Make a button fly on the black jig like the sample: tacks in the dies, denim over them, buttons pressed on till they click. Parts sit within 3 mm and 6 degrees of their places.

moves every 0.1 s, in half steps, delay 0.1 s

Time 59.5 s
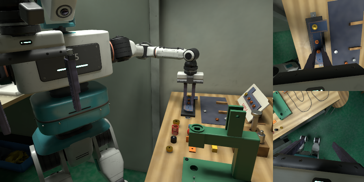C522 R447544333500600500418500442128e377491310 L565610474500600500596500471025e506542520

L519480474
L536492452
L546502440e567490472
L546506440e566494466
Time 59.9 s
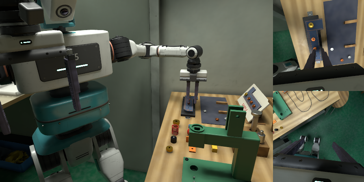C522 R447544333500600500418500442128e377491310 L569606468500600500596500472025e512541517

L546508440
L546510440
L545510441
L544512443
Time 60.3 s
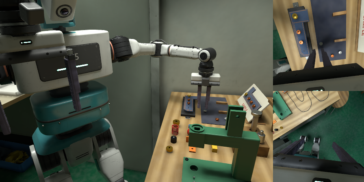C522 R447544333500600500418500442128e377490310 L579608455500600500596500472025e527538509

L542512444
L539512449
L529508461
L519506477
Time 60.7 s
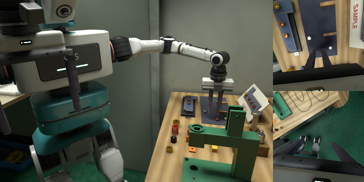C522 R447544333500600500418500442128e377490310 L588610443499600500596501471025e539532498

L508504491
hold
L500498500
hold
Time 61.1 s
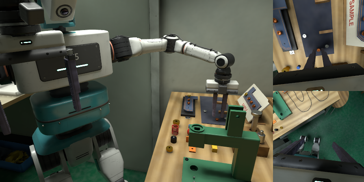C522 R447544333500600500418500442128e377490310 L591611440500600500596500471025e542530495

hold
hold
L500514500
L500528497
